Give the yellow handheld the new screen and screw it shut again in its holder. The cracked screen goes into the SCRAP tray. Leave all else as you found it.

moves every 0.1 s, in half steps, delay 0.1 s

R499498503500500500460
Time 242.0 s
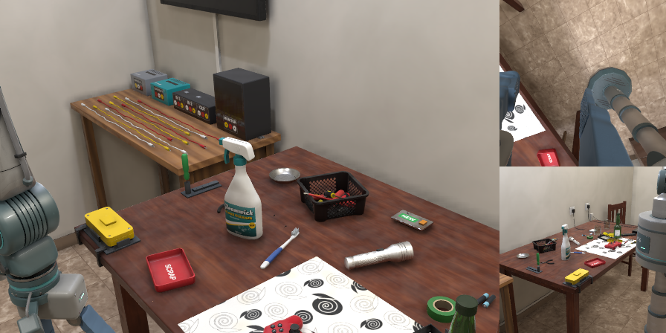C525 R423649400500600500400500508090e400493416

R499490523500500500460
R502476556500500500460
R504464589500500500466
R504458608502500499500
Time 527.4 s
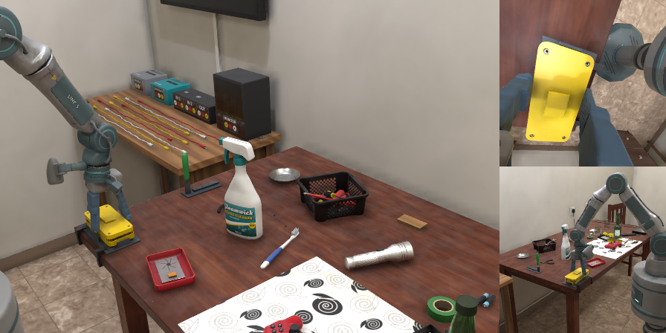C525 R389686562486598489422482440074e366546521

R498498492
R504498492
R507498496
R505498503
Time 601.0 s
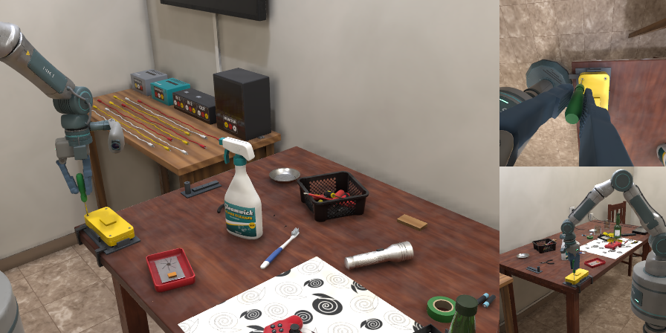C525 R379668581497599490598505521017e353541521

R496490495498542501500
R498484501498476501500
R500484506498422501500
R501490508500390500500
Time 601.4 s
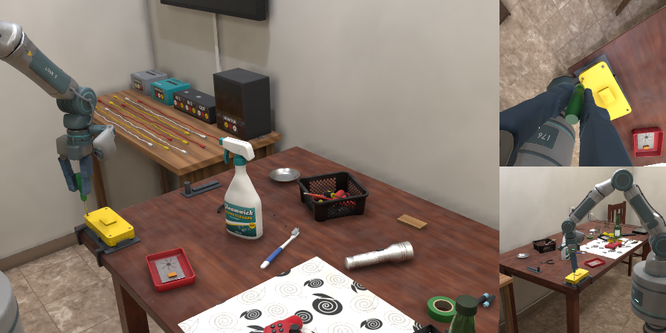C525 R378667580493599491599505486017e353541520

R501494508502378499500
R498494507502376499500
R496494506502376499500
R494494506502376499500
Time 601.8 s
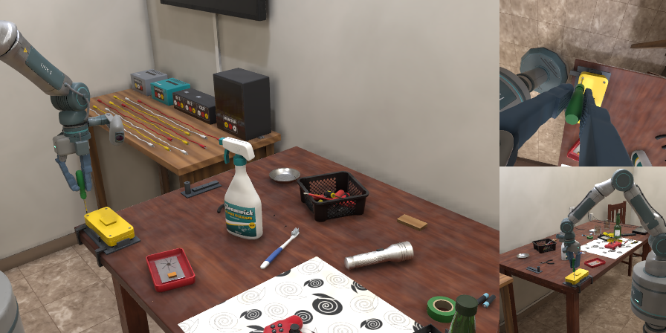C525 R379666582502599488578505562017e351541521

R493494504502378499500
R492494502502378499500
R492494502501376502500
R490496501501376502500
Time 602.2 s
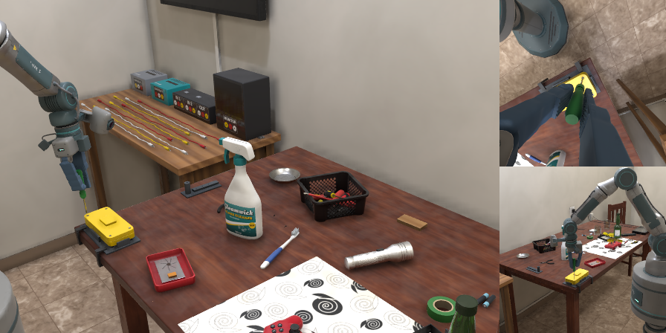C525 R377665583511599495503505600017e347538518

R489498497500376500500
R490498495502378499500
R492496494500380500500
R494498494501382502500
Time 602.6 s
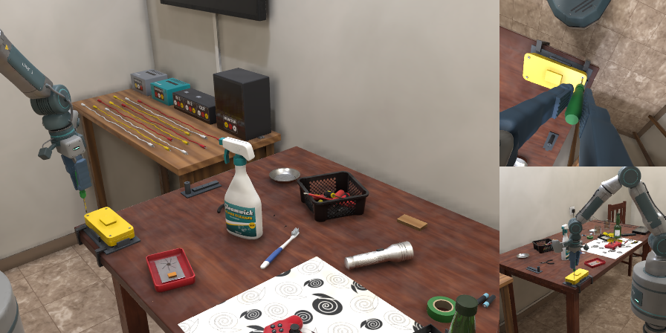C525 R376665583512599504433505574017e346536514

R493498492501382502500
R494498489500380500500
R497496490500380500500
R499496490500380500500
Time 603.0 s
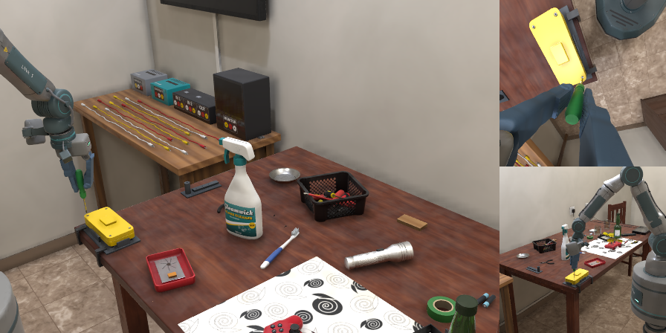C525 R374665582504599512401505490017e347534511

R501498489500380500500
R501498491499376498500
R503498491499376498500
R506498492499374498500
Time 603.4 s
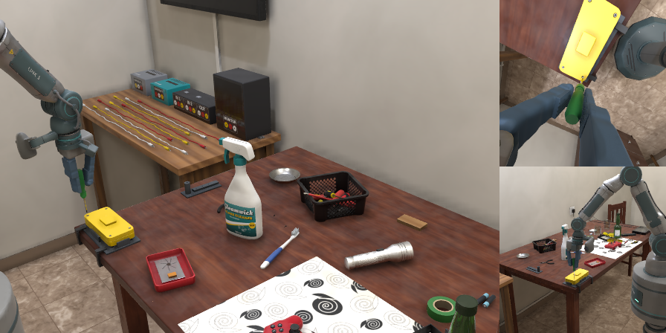C525 R375665580494599511442506419017e350535511

R506498492500376500500
R505498496500386500500
R503498497500428500500
R501498497499472498500
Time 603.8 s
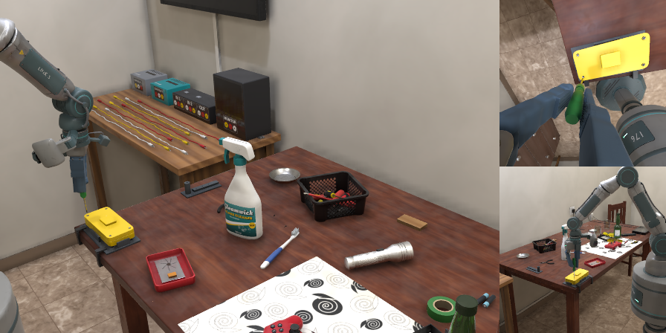C525 R376665579488599503523506403017e353537514

hold
hold
hold
hold
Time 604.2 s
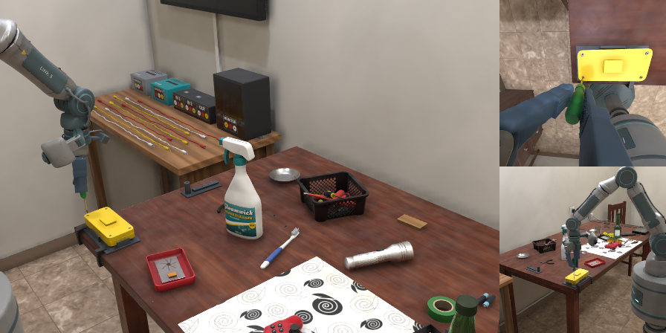C525 R376665579488599501535505406017e353538514

R497496499500498500500
hold
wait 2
R499506498500498500500
R497512497500496500500
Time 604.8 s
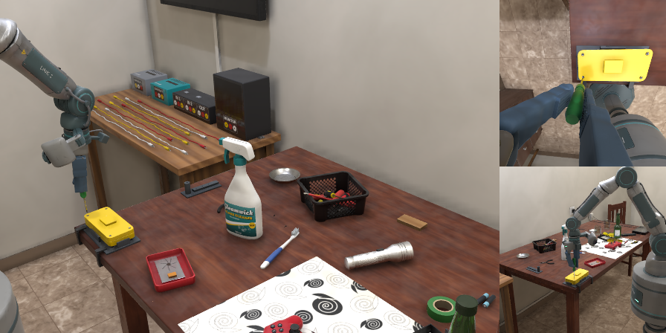C525 R376665579488599501536505407017e353538515

R497514497
R497508499
R499504498
R499504498
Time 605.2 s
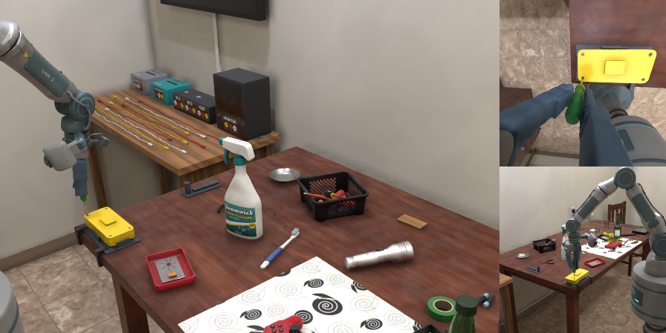C525 R376667579488599500537505407017e354539516

hold
hold
R500498500
R500490500
R497484499
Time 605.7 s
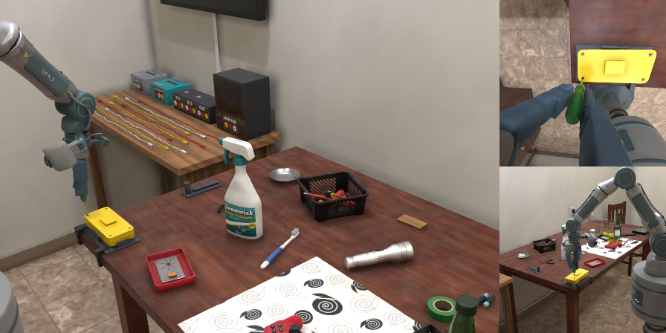C525 R376667579488599500537505407017e354539516

R497480497
R497486497
hold
hold
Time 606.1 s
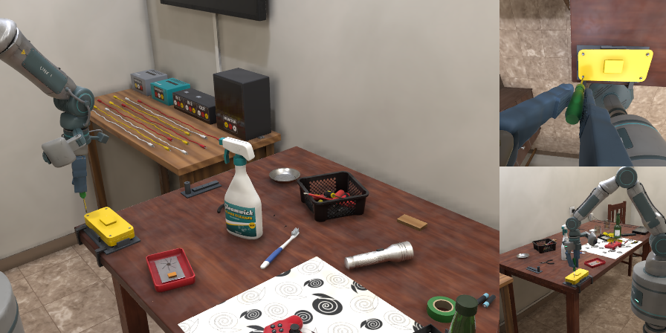C525 R376665579488599500537505407017e353538515

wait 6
R500506500500498500500
R502512499500494500500
R501514497
R499508498
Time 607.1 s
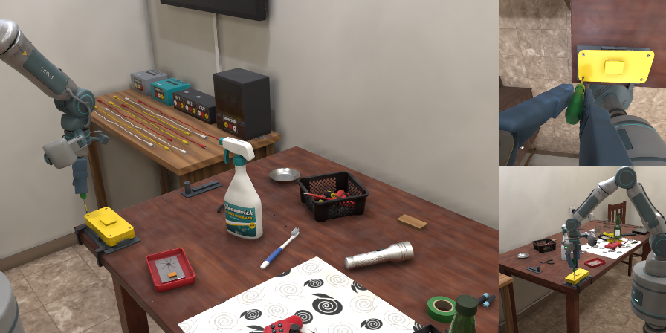C525 R376666579488599500539505408017e353538516

R497504497
R497502499
hold
R499500498
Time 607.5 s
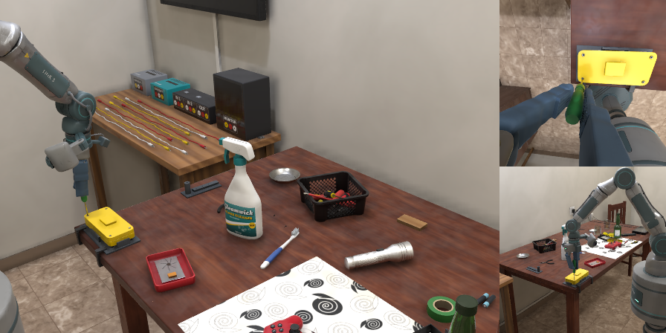C525 R376668579488599500540505408017e354539516

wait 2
R496500499500546500500
R492500501500592500500
R490500501502618499500
R490500503500618500500
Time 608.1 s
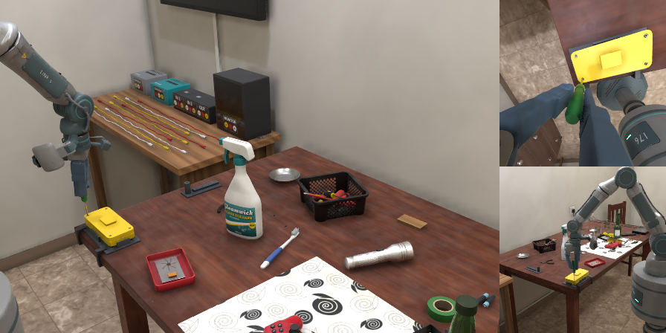C525 R376668579489599505501505400017e353538515

R491500505500618500500
R494500506501618502500
R496500508501618502500
R498500507501616502500
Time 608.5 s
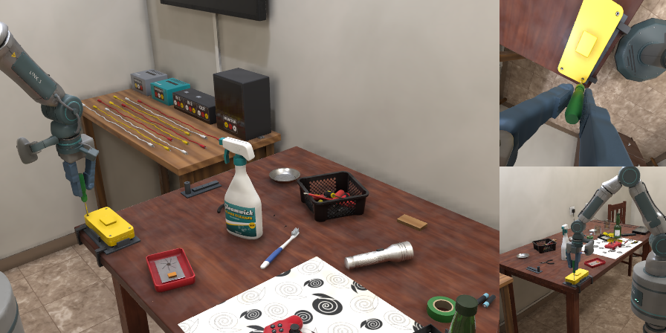C525 R375668580496599511434506425017e350536513

R499500509500614500500
R500500506500614500500
R502500508500616500500
R506500504502616499500
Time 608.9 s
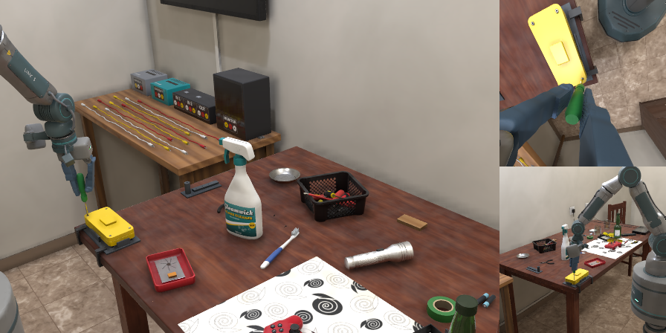C525 R375668582506599510400505507017e348536513

R508500504502618499500
R507500502502618499500
R508500499500618500500
R508500498502618499500
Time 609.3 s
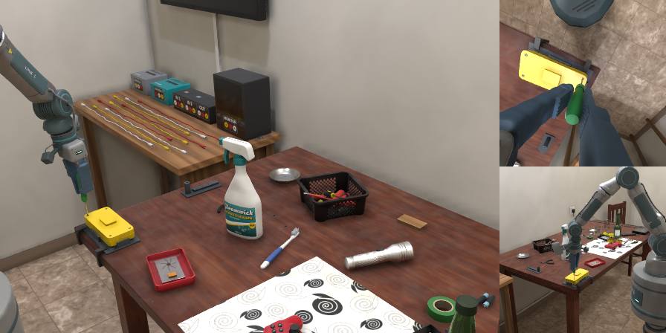C525 R376668583511599502438505578017e347537517

R507500496502618499500
R507500496499618498500
R506500494500618500500
R506500492500618500500
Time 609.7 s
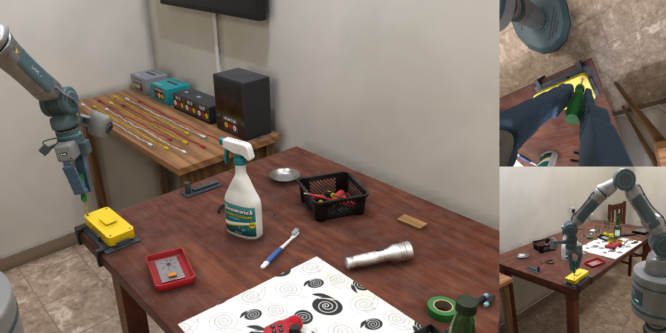C525 R378668583510599493515506599017e348540520

R505500490501618497500
R503500489499612498500
R501500491499576498500
R500500494498534501500
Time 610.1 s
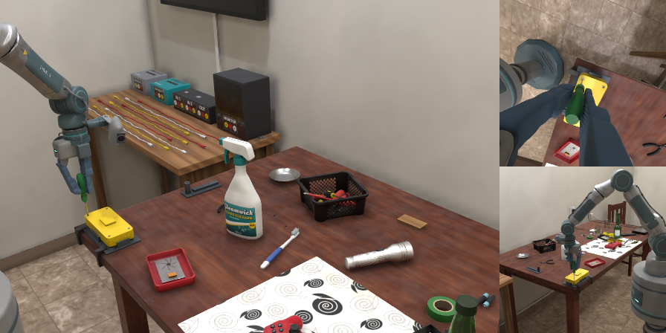C525 R379668582502599489581504559017e351541522

hold
hold
hold
R496498499500484500500
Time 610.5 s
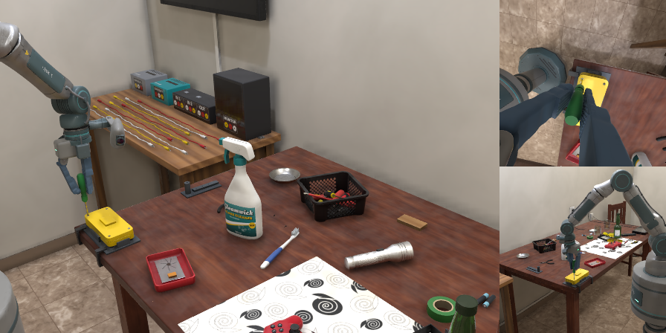C525 R379668582501599489585505553017e352542522

R496496501499470498500
R496490501499474498500
R497484499
R497478499501498502500
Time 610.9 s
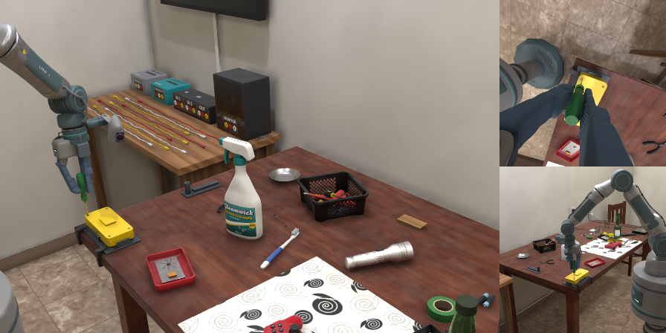C525 R379667582504599489576504565017e351541522

R499476498
R499482498
R499490498
hold
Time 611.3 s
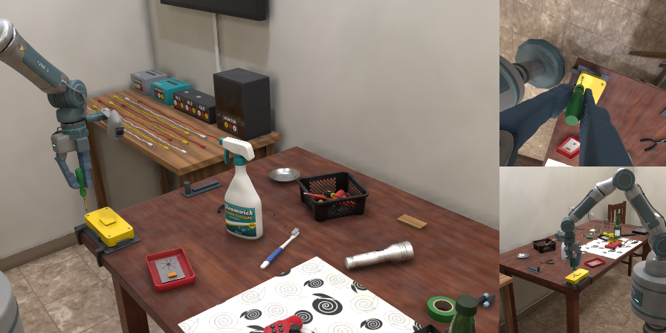C525 R379664582503599489576505565017e350540520

hold
hold
R504490492500474500500
R508482485500446500500
R513482477500418500500
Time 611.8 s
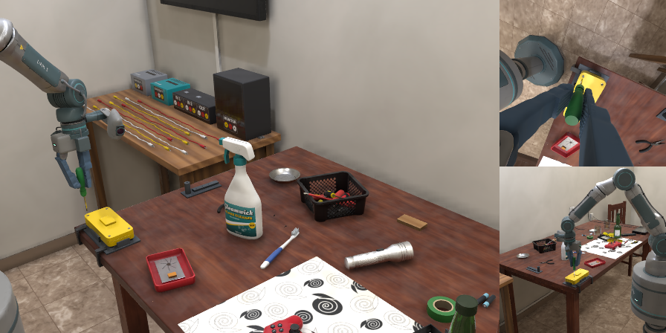C525 R379663581504599489568505573017e350540519

R518488473500402500500
R520494472502392499500
R520494472502388499500
R518496471500388500500
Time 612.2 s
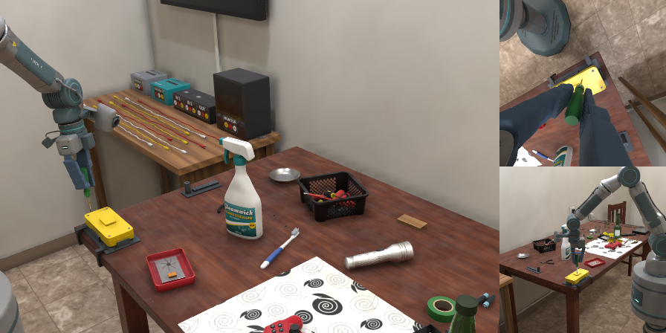C525 R383661576510599495506504600017e349536513

R518496471500390500500
R517496474500390500500
R516494472500388500500
R516494472500390500500
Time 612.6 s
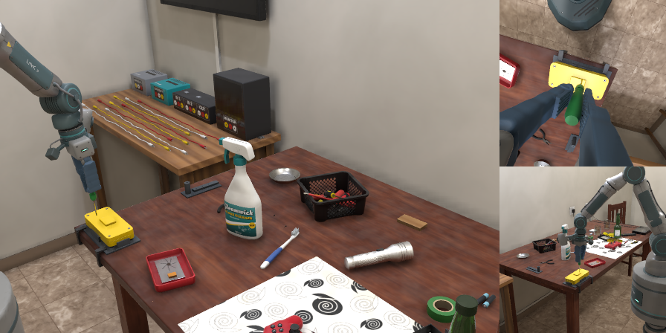C525 R387661571511599504434504575017e349533506

R516494472500392500500
R515494474500394500500
R514494472500394500500
R516496472498392501500
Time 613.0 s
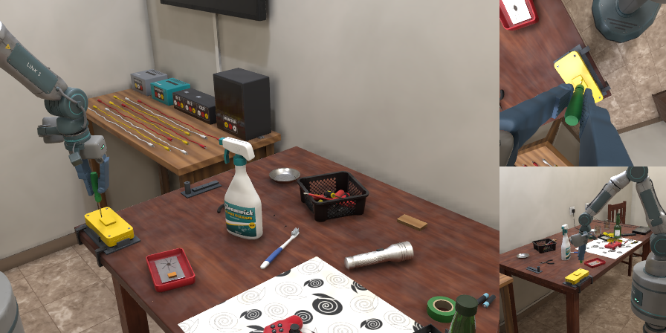C525 R390660566505599511400504509017e350531500

R515494470498390501500
R515494470500388500500
R515494470500386500500
R515496468500386500500
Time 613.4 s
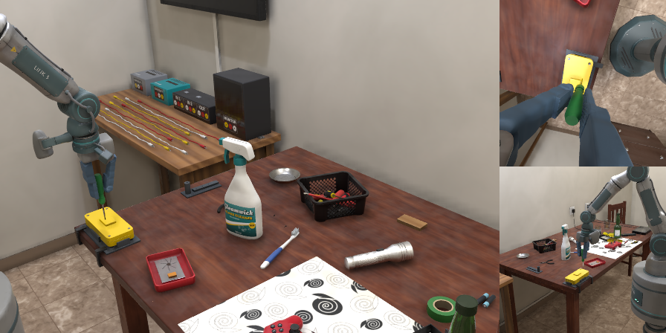C525 R394660560496599512423504437017e353530498

R515496468500388500500
R515496468500388500500
R515496468499390498500
R511512475499414498500
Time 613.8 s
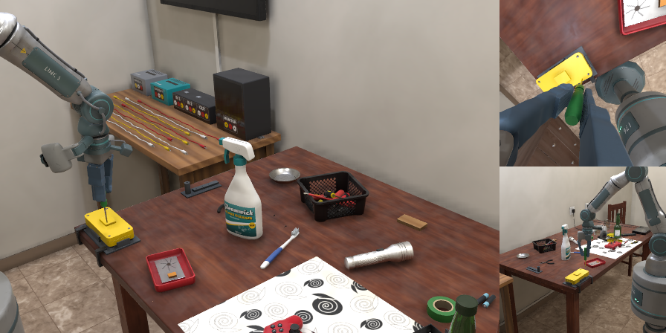C525 R397659554488599506491505401017e357531497

R507528483499444498500
R503528491500472500500
hold
hold
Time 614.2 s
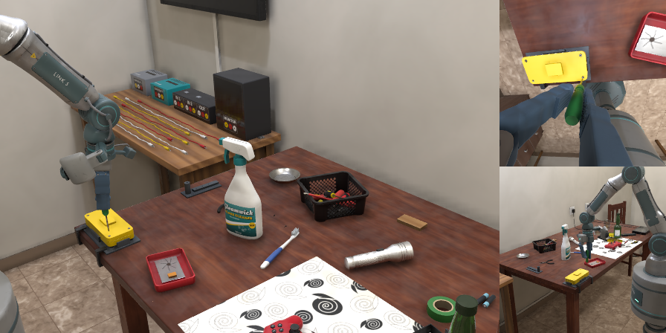C525 R399664551487599501526505404017e361533500

hold
hold
hold
R497498499502498499500
hold
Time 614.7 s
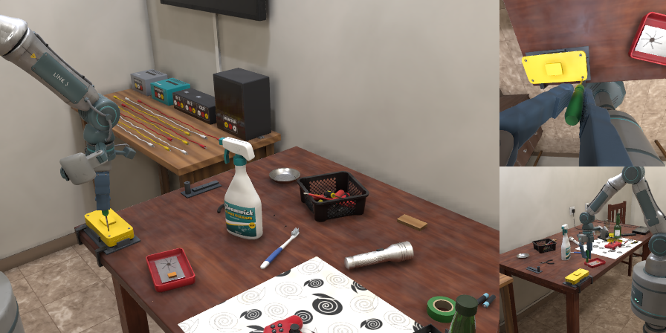C525 R399664551487599501526505404017e361533500

hold
hold
R499508498499490498500
R499516498499480498500
R497516499500484500500
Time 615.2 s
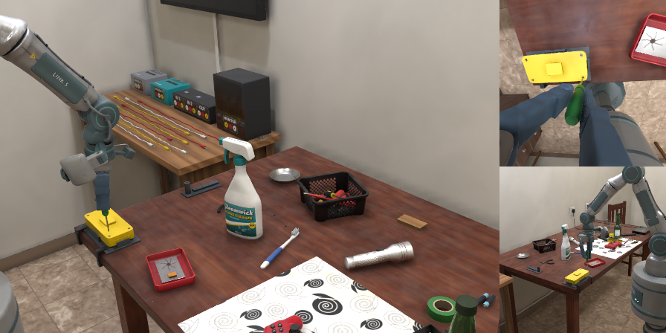C525 R399664551488599502529505404017e361534500

R497508499500494500500
R499504498
R499504498
hold
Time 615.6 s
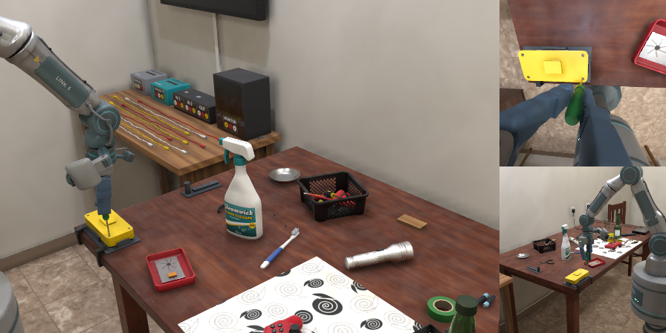C525 R399667551488599501536505407017e362535502

hold
R497498499
R497490497
R497484497
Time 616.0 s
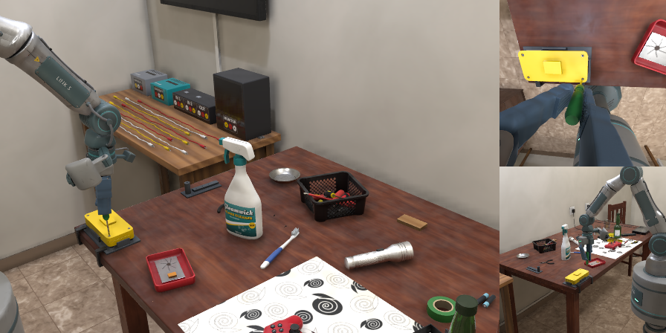C525 R399667551488599500536505407017e362535502

R497480497
R497486499
hold
hold
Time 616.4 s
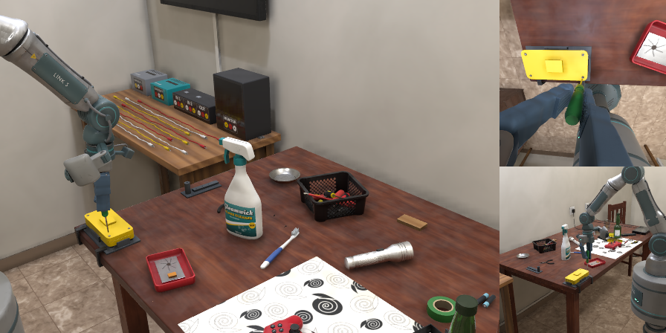C525 R399664551488599500536505407017e361534501

hold
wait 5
R499504498500512500500
R497512497499524498500
R497512497501520497500
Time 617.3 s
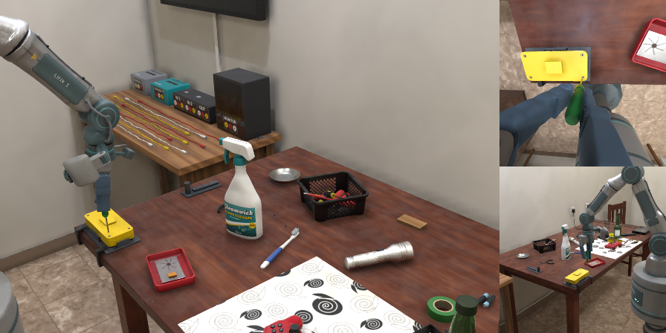C525 R399665551488599501531505405017e361534501

R497508497
R499504498
R497504499
hold
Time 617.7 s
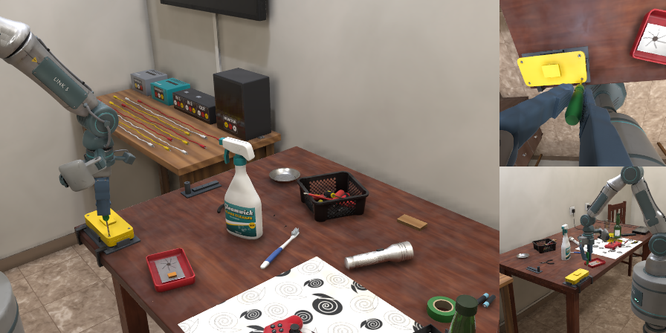C525 R399668551489599502525505403017e362534501

R497500499500500500500
hold
hold
R494500500500548500500
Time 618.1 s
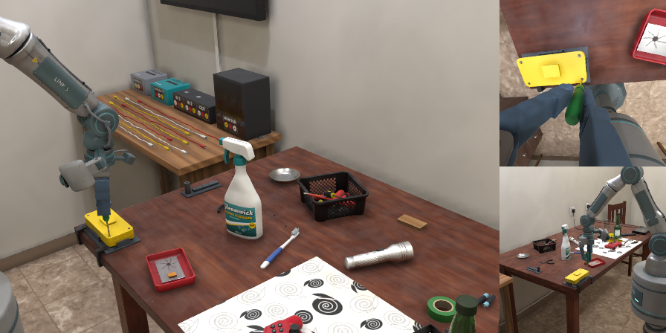C525 R399668551489599502525505403017e362534502

R490500501500594500500
R488500502500620500500
R489500504501620502500
R491500505501622502500
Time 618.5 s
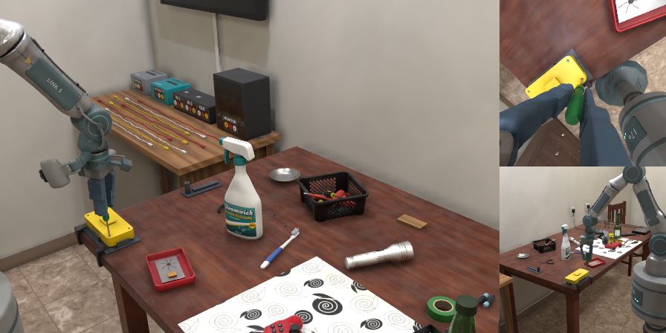C525 R397668551493599508463505407017e360533500

R494500506501622502500
R496500508500618500500
R498500507500616500500
R500500506500614500500
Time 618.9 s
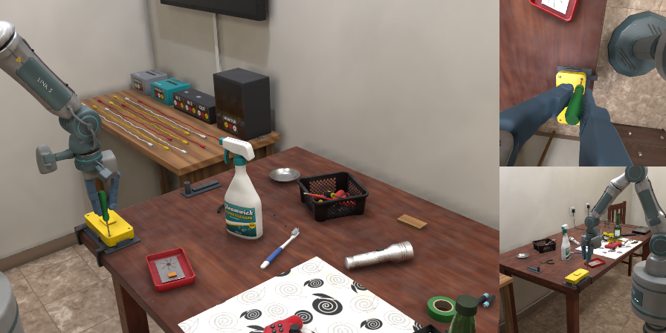C525 R397668553501599511406505465017e357532498

R500500506502612499500
R502500506502610499500
R504500505502612499500
R506500504502616499500
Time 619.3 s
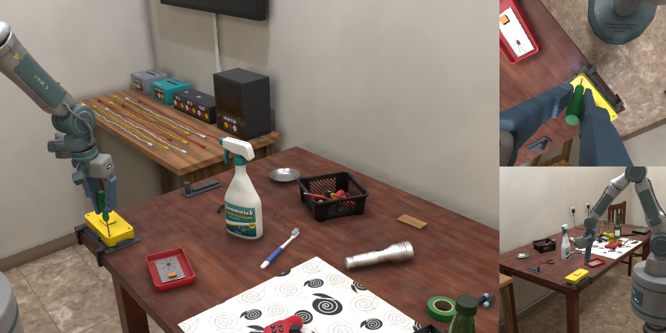C525 R397668554508599508406505533017e355531500

R508500504502618499500
R509500501502620499500
R508500498500622500500
R507500496499622498500
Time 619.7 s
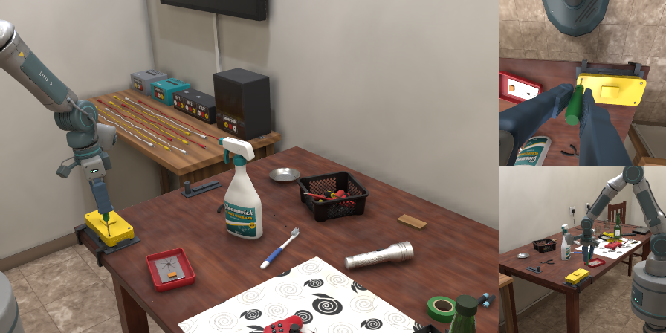C525 R399668555511599499471504596017e355533503

R506500494499620498500
R506500492499620498500
R505500490499620498500
R503500489499622498500
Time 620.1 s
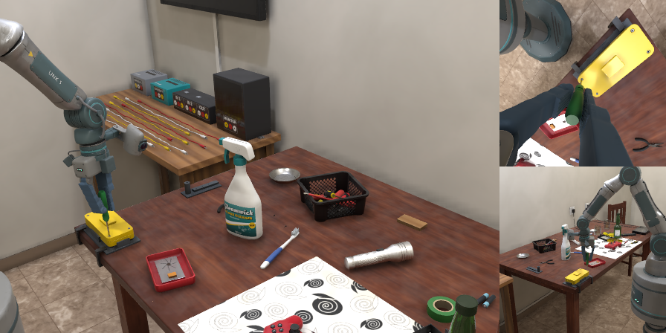C525 R400668554506599491552504585017e358535506

R500500487500622500500
R498500488498622501500
R496500489498620501500
R494500489498620501500
